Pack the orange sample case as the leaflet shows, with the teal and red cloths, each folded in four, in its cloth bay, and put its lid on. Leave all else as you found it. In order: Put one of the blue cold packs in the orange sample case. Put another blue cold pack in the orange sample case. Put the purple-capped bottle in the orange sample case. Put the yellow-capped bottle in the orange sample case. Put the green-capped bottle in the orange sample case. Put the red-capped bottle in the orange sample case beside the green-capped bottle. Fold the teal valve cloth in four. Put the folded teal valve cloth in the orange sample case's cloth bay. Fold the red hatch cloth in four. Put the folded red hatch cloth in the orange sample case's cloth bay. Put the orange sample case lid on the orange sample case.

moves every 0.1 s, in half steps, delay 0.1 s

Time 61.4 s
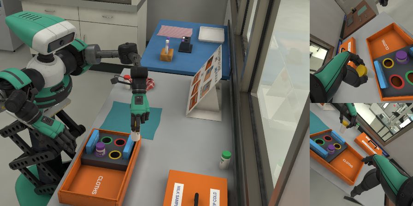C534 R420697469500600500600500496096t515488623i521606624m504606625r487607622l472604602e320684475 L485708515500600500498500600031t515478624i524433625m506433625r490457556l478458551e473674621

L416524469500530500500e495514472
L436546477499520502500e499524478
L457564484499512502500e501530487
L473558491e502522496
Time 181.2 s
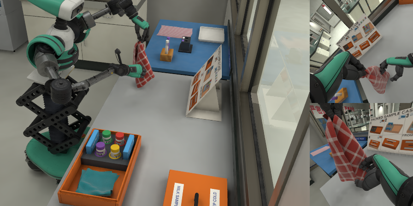C534 R480726673499562578599489510039t515520624i521573625m504574625r487574622l472576609e398702571 L488681681500600501406500533000t514461626i521449626m504449626r487453621l473451609e443659768

hold
hold
hold
hold
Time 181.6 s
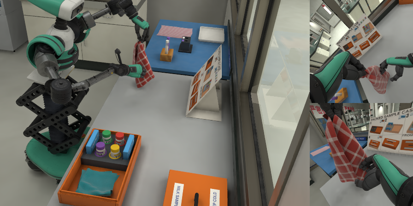C534 R480726673499562578599489510039t515520624i521573625m504574625r487574622l472576609e398702571 L488681681500600501406500533000t514461626i521449626m504449626r487453621l473451609e443659768

hold
hold
hold
hold
hold
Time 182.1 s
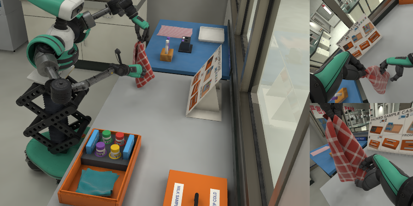C534 R480726673499562578599489510039t515520624i521573625m504574625r487574622l472576609e398702571 L488681681500600501406500533000t514461626i521449626m504449626r487453621l473451609e443659768

hold
hold
hold
hold
hold
